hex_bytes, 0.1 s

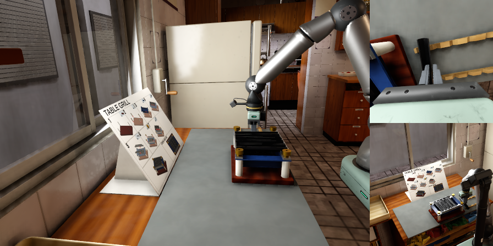R 275 366 968, 0 100 0, 28 0 96, 8. Base. Camera 410, -1 29 96, 100 5 0

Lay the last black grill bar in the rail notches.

800800800800800800EB0800800800
